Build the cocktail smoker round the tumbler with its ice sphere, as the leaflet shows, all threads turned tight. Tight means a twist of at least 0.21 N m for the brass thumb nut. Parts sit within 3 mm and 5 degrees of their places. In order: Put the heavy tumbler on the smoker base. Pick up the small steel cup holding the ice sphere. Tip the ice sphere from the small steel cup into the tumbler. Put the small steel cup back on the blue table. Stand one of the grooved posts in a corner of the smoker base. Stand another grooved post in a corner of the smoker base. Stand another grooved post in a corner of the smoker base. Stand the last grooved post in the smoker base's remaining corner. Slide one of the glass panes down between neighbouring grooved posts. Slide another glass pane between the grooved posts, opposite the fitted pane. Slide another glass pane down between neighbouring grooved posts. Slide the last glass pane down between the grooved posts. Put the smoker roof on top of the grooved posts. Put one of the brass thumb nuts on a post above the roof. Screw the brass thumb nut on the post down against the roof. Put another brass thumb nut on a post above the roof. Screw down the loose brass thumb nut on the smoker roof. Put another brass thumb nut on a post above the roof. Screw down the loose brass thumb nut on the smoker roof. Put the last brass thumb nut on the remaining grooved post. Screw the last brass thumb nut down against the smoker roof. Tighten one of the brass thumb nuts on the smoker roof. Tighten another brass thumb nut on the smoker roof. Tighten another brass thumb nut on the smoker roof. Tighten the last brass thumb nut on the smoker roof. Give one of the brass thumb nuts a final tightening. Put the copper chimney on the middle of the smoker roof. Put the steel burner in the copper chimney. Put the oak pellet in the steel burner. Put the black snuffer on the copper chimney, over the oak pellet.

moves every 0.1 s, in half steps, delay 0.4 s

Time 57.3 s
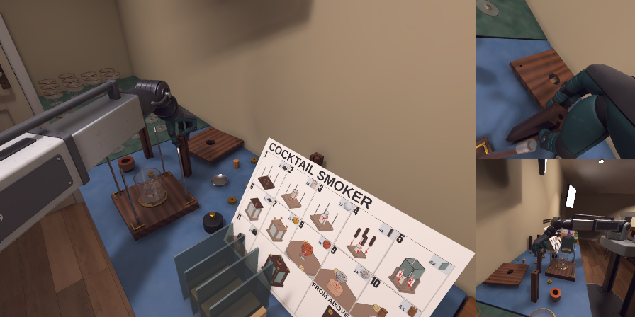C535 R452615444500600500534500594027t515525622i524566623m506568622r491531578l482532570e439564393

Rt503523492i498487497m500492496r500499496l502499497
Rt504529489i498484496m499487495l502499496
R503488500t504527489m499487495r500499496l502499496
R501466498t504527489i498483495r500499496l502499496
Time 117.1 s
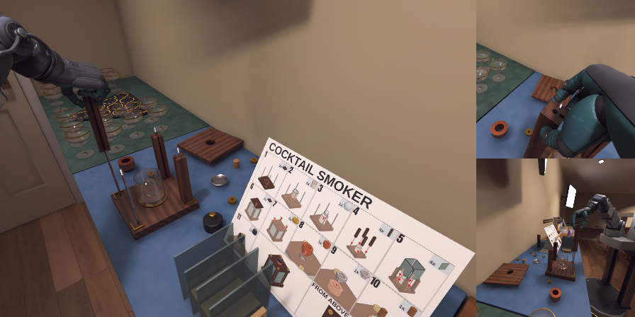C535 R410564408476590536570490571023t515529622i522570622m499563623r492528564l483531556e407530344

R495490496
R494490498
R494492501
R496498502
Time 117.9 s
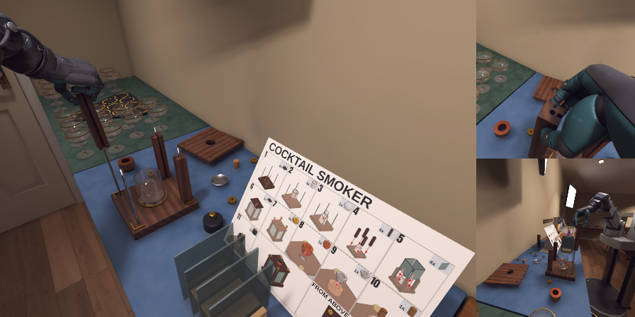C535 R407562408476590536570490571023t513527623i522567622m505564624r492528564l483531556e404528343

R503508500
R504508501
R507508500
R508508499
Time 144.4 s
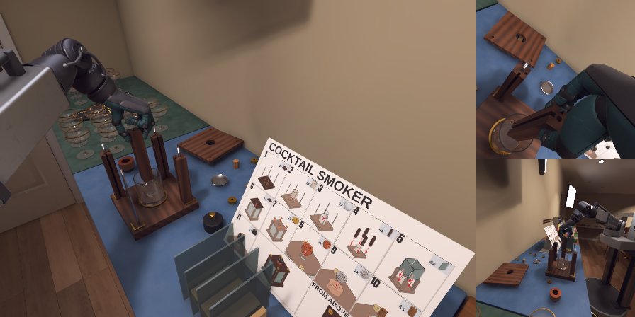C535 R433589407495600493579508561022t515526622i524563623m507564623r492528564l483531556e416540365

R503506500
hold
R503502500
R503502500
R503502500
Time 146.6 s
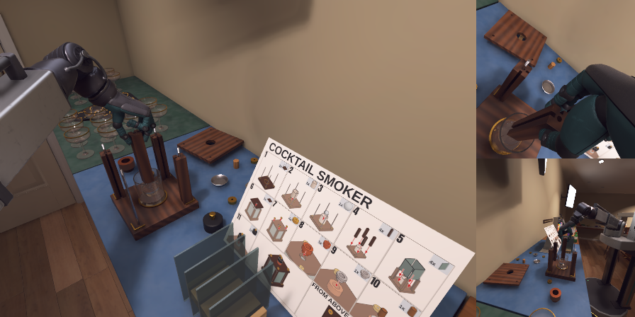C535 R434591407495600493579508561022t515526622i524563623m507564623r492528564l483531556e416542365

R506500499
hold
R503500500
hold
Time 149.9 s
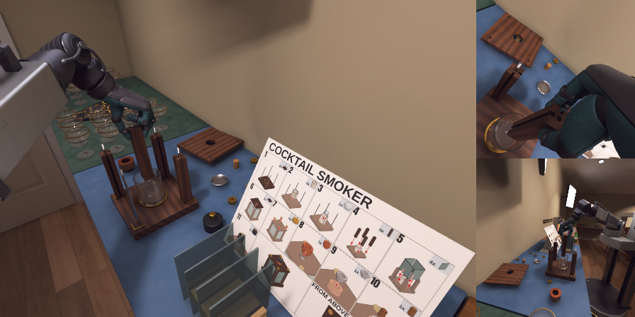C535 R435585405495600493579508561022t516526622i524563623m507564623r492528564l483531556e418537363

R502496501
hold
R503500500
hold
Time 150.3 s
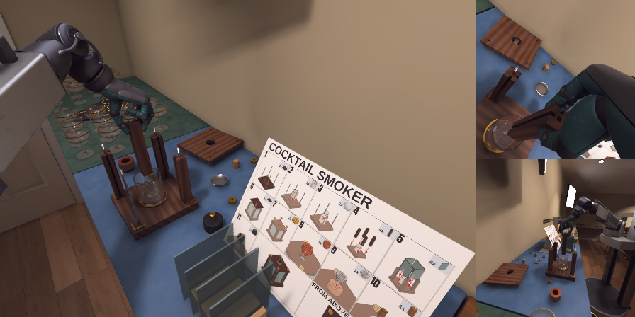C535 R435582405495600493579508561022t516526622i524563623m507564623r492528564l483531556e418534363

hold
R503480500
R503458500
R503438500
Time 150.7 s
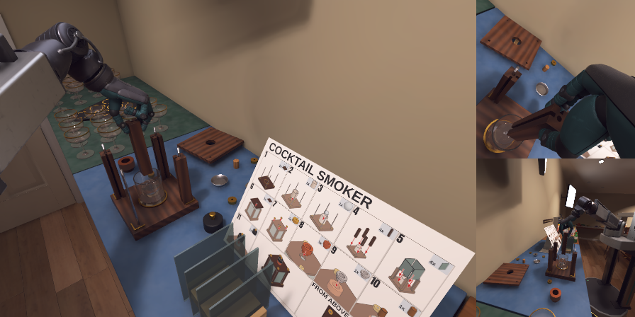C535 R435582405495600493579508561022t516526622i524563623m507564623r492528564l483531556e418534363

R502426497
R499422482
R496424462499502502500
R494444435
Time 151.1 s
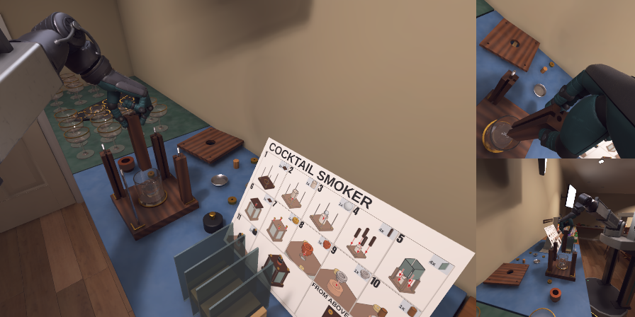C535 R435574405495600493579508561022t516526622i524563623m507564623r492528564l483531556e418527363

R492466418500504500500
R490478417
R491486426499502502500
R497504448
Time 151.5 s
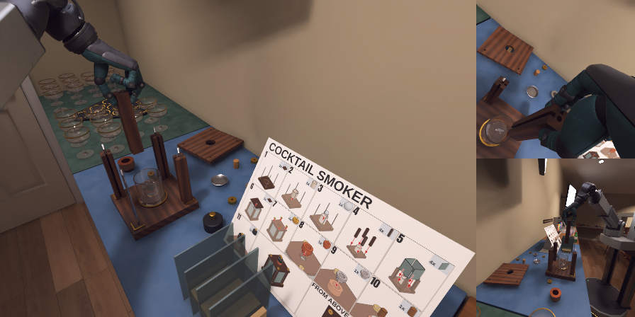C535 R434559397495600493579508561022t516526622i524563623m507564623r492528564l483531556e417514356

R501520473497502500500
R502516491
R501506498
hold
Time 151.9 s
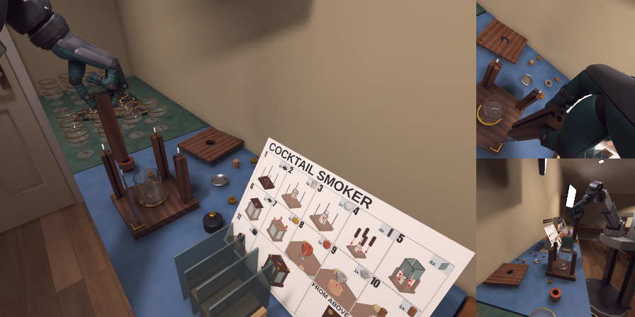C535 R431556381494600494580508559022t516526622i524563623m507564623r492528564l483531556e415513342

hold
R504500501
R504504501
R504508501
R504508501
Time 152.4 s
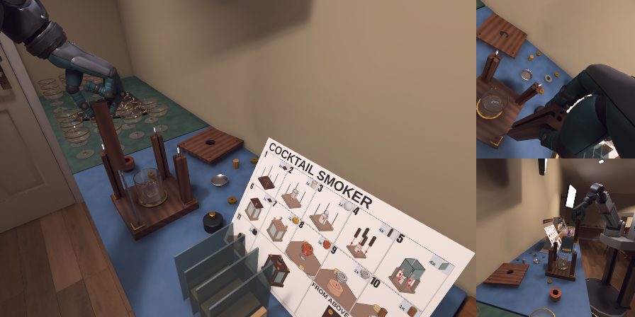C535 R431558380494600493581509559022t516526622i524563623m507564623r492528564l483531556e414515341

R504506501
R504506501
R504506501
R503506500
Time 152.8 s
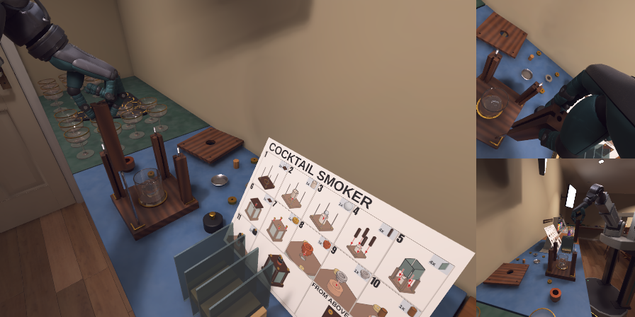C535 R431560380494600493581509559022t516526622i524563623m507564623r492528564l483531556e414516341

R503508500
R503508502
R505506506
R506506509
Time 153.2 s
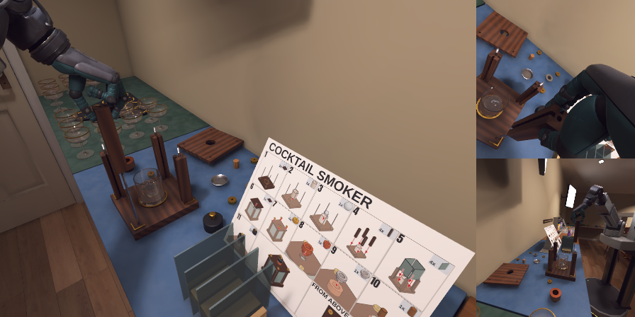C535 R431561380494600493581509559022t516526622i524563623m507564623r492528564l483531556e414517341

R504506511
R504506508
R505508504
R504508501
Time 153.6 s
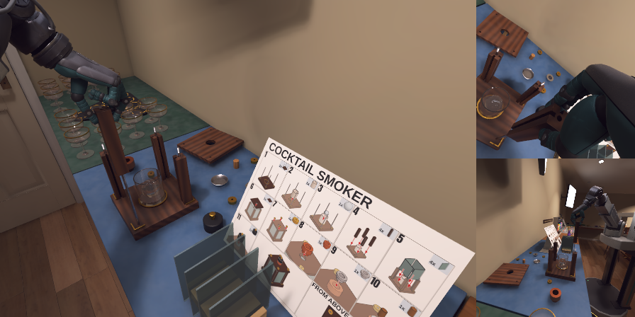C535 R431563381494600493581509559022t516526622i524563623m507564623r492528564l483531556e414519342

R503508500
R504508498
R504508495t504529488i498486496
R502506494
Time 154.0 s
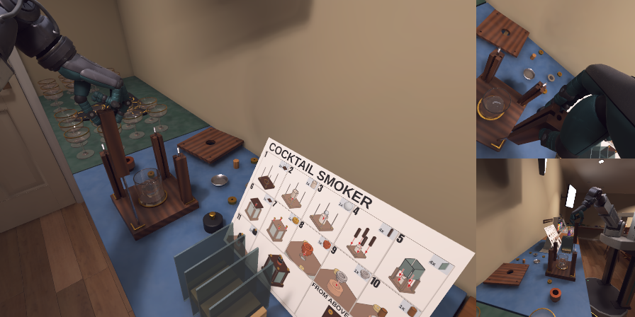C535 R432565382494600492581509559022t516526622i524563623m507564623r492528564l483531556e415520343

R502504494
hold
hold
hold
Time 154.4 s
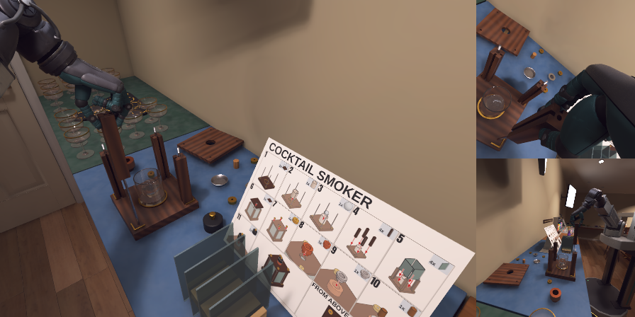C535 R431566381494600493581509559022t516527622i525564623m507564623r492528564l483531556e415522342

R503514500
R503528500
R503536500500498500500
R503540500
R503552500
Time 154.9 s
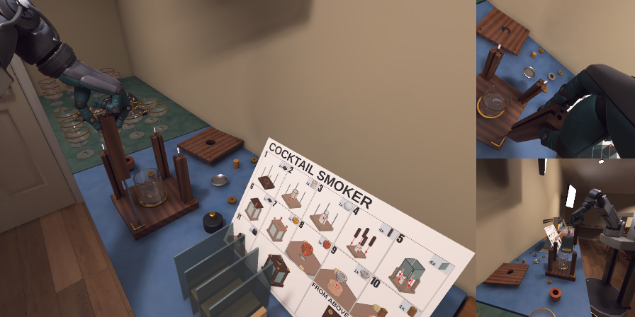C535 R431567381494600493581509559022t516527622i525564623m507565623r492528564l483531556e414523341

R503566500500498500500
R504574501
R504576501
R504578501
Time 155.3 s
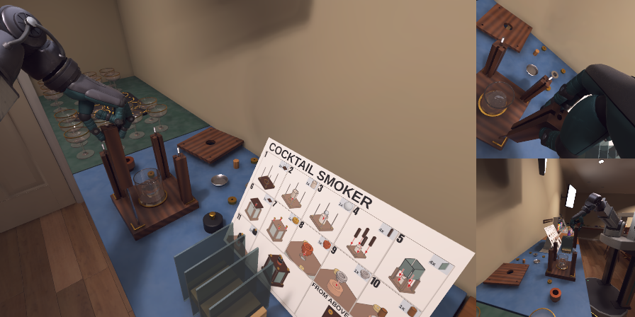C535 R431576381495600493580509559022t516527622i525564623m507565623r492528564l483531556e414531340

R504574501
R506562502
R505548504
R505534504
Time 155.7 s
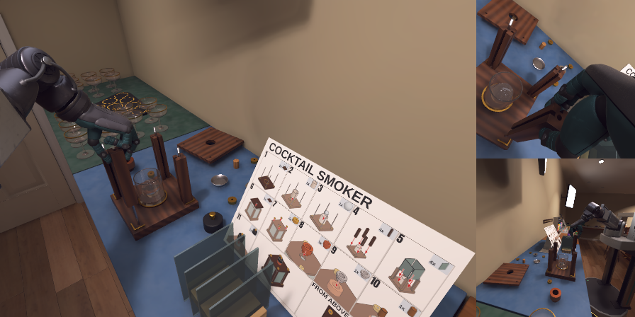C535 R431592381495600493580509560022t516526622i525564623m507564623r492528564l483531556e414545340

R506522502
R504518501
R505514504
hold
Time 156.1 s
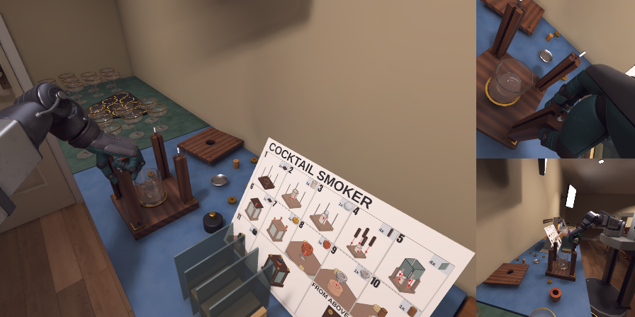C535 R431604381495600493580509560023t516526622i525563623m507564623r492528564l483531556e414554339

hold
hold
R504500501
hold
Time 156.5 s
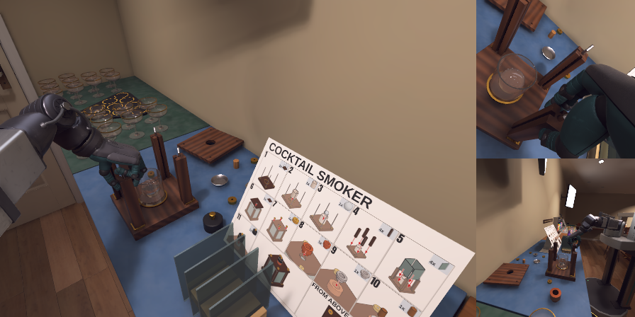C535 R431608381495600493580509560023t516526622i525563623m507564622r492528564l483531556e414556339

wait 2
Rt502518494i498491498m499494498
Rt500503500i500499500m500499500r500500499
Rt500499500i500501500m500501500r500500499
Rr499500500
R502500501t500500499i500501500m500501500r499500500
Ri500502500m500502500r500500499
Rt500497499i501507500m500504500r500500499
Rt500494500i500511500m500508500r500500503l500499504
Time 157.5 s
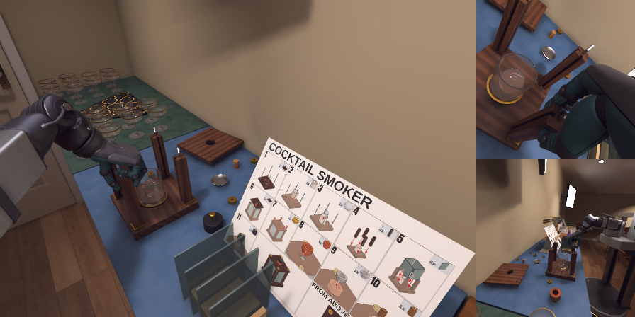C535 R431608381495600493580509560026t516523622i525564623m507565623r492528564l483531556e414556339

Rt500491500i499513500m500511500r500502509l500500509
Rt500495501i499508499l500499509
Rt500499500m499505500r500501505l500501508
Rm499502500r500501503
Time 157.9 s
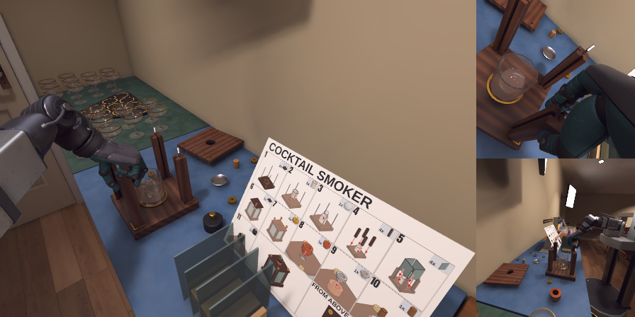C535 R431608381495600493580509560034t515521621i525570624m507569623r492528565l483531557e414556339

R503494500i499500500r499501503l500502504
R504480501r499501503l500502504
R504464501499500502500l500501502
R504450501r500500501l500501502
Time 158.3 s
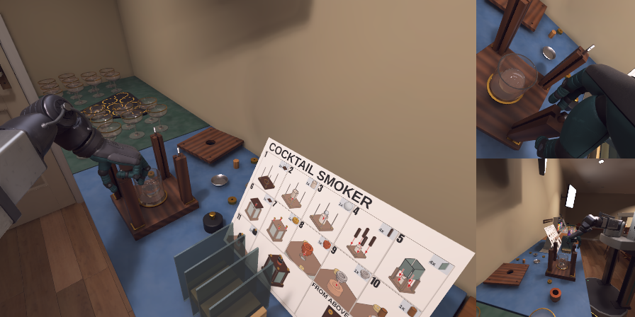C535 R431608381495600493580509560046t515516622i524578623m506577623r492530574l482531566e414556339

R503446500
R503448500
R503460500l500500501
R503480500
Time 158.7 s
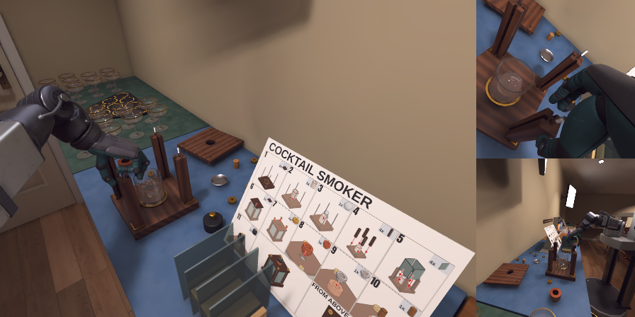C535 R431601381494600492580509560046t515517622i523578623m506578623r491531578l482532569e415550340

Rl500500501
hold
hold
hold
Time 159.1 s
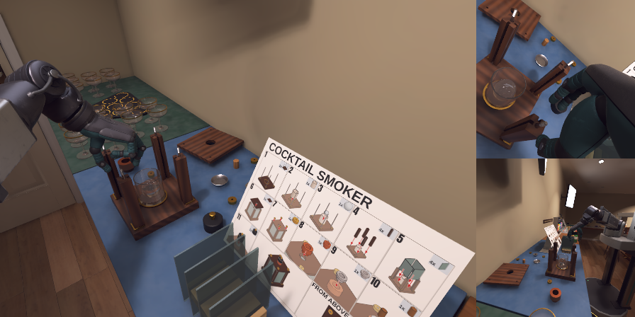C535 R431592381494600492580509560046t515517622i523578623m506578623r491531578l482532570e415543340

R519486494500502500500i500499500m500499500
R537474488500506500500t500504500i500496500m500496500
R564482475500510500500t500507500i500492500m500492500
R585494467501512498500t500510500i500490500m500490500
R599500462501514498500t500510500i500495500m500495500
R603502460500514500500t500502500i500495500m500495500
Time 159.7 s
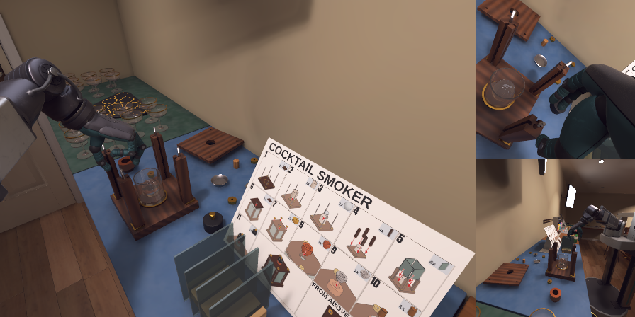C535 R434590380494600492580509559046t515517622i523578623m506577623r491531578l482532570e417541339

R604502458501514498500t500502500i500497500
R604502458501516498500t500499500i500499500m500499500
R604502458500516497500t500507498i500496499m500497499r500500498l501500499
R606502460500516497500t499500500i500499500m500499500r500501500l501500501
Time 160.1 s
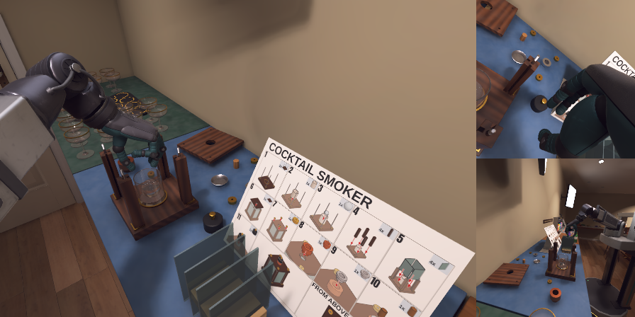C535 R452589373494600494585509551027t515527622i523569623m506568623r491531578l482532570e432541333

R604502458500516497500m501500500
R604502458500516497500t500505499i500497500m500497499r500500499l501500500
R603502457501516498500t500500501i500501500m500501500r500499500l500500501
R602502454501516498500t500501500i500499500m500499500r500499499
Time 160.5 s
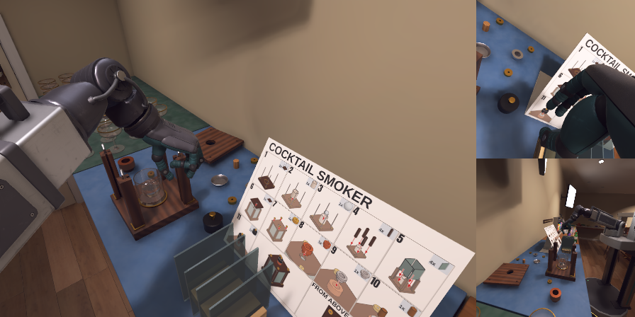C535 R474589364494600495591508541021t515529621i523565623m506566622r491531578l482532570e449541327

R601502449500516497500t500498501i500502500m500502501
R600502448500516497500
R597502445500516497500
R592502442500516497500
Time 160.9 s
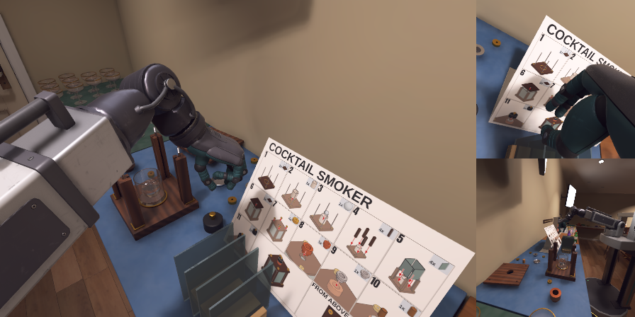C535 R497590354493600496595507530019t515531621i523564623m506565622r491531578l482532570e466542321

R589502435500516497500
R589502432501516498500
R586504430501516498500
R582504424498516499500
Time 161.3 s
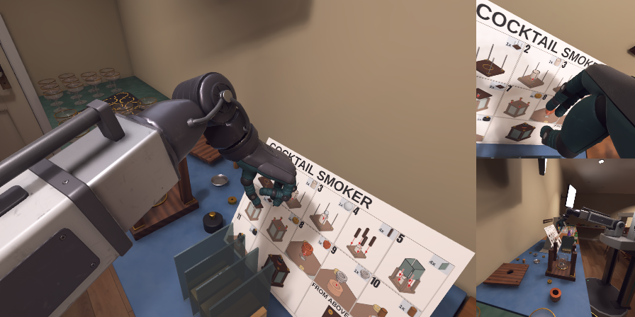C535 R518590342494600497598506518021t515529622i523565623m506566623r491531578l482532570e481542314

R578502421498518499500
R576502420500518497500
R572502419500516497500
R567502415500516497500
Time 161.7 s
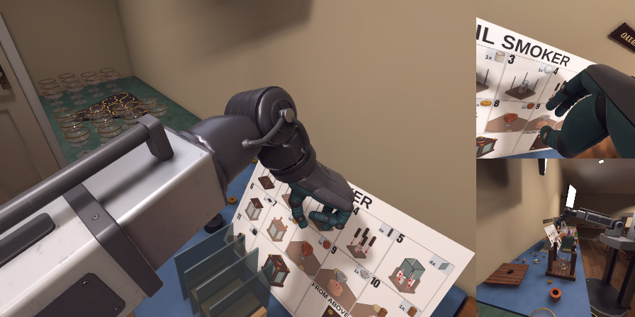C535 R537591327494600499600506507022t515529622i523566623m506566623r491531578l482532570e496543303

R564502413500516497500
R560502410498516499500
R558502406498516499500
R554502405500516497500
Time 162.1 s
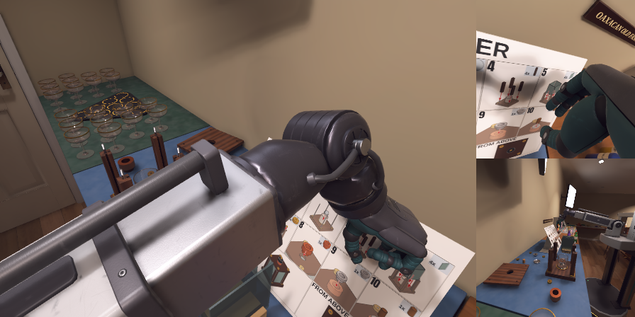C535 R553591309495600500600505494022t515529622i523566623m506566623r491531578l482532570e508543291

R551502406498516496500
R551502406497516498500
R552502404498516499500
R552502404498516499500
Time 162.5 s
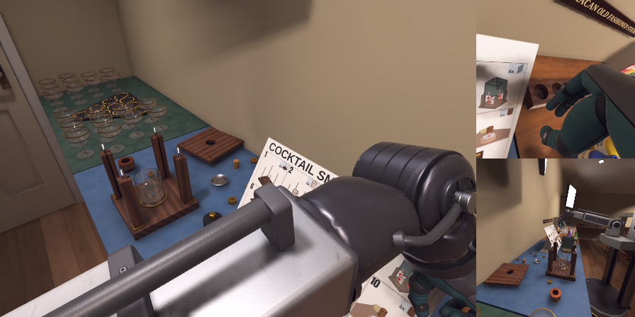C535 R566591288496600500598504482022t515529622i523566623m506566623r491531578l482532570e519544277

R551502406498516499500
R552502404500516497500
R550500410500514497500
R546500417498514499500
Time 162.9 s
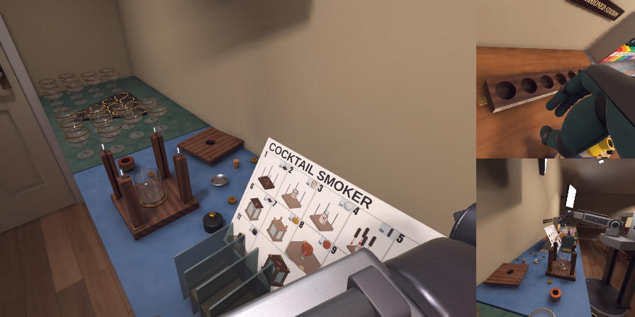C535 R577592267497600501595503470022t515529622i523566623m506566623r491531578l482532570e528544262

R536502432498512499500
R527502451498508499500
R515500476498504499500
hold
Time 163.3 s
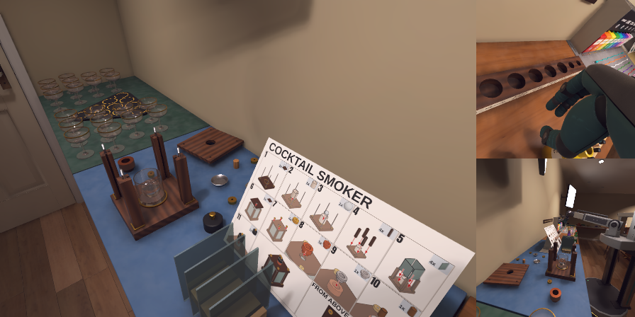C535 R588592246498600501591502460022t515529622i523566623m506566623r491531578l482532570e539544248

R500500503
hold
hold
hold
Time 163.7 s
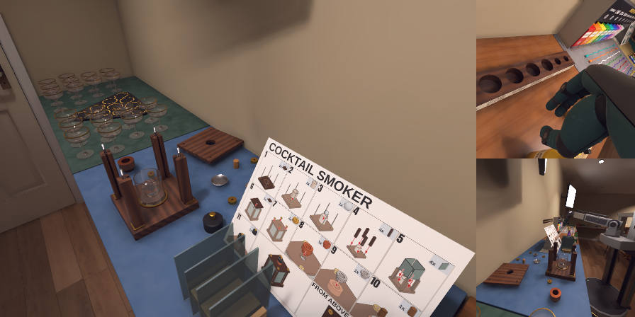C535 R593592237498600501589502455022t515529622i523566623m506566623r491531578l482532570e542544243

R499500504
R498500506
hold
hold
hold
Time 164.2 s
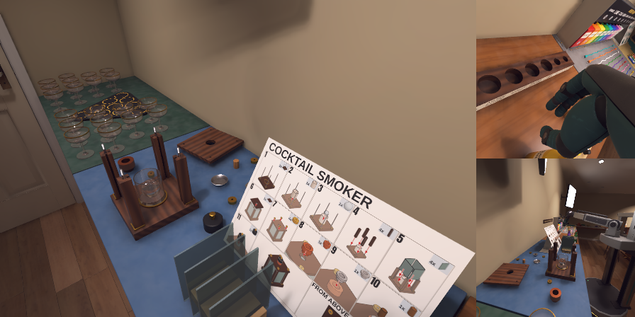C535 R593592237499600501589502455022t515529622i523566623m506566623r491531578l482532570e542545243

B500501500
B500506500
B501512500
B502519500
B502525500
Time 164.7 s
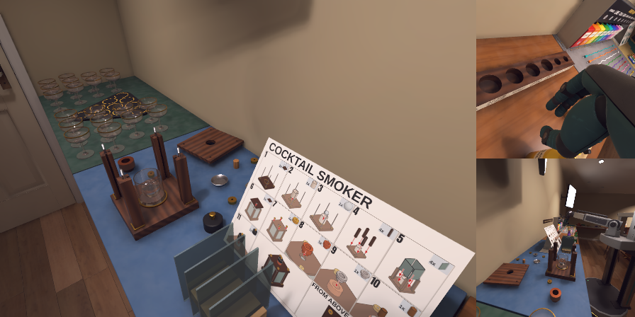C535 R593592238499600501589502455022t515529622i523566623m506566623r491531578l482532570e542545244

B502531500
B502536500
B503542500
B504548500
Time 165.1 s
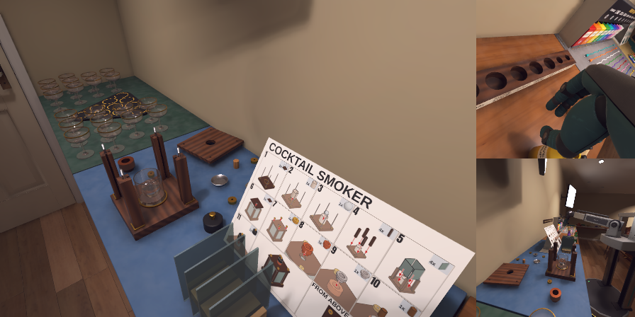C535 R587593243498600501589502455022t515529622i523566623m506566623r491531578l482532570e536544249

B504553500
B504557500
B504561500
B505564500
